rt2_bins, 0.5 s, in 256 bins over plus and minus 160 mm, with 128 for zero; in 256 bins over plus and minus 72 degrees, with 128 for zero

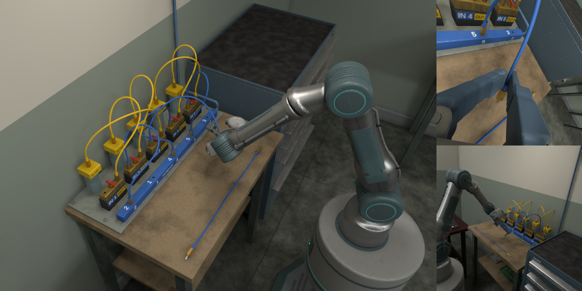R 568 -37 107, 35 -67 -65, -70 -65 30, 7. Base. Camera 175 866 1051, 30 -65 -70, -90 -44 3

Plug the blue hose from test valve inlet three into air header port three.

0 182 59 142 99 91 153 254 128 128 128
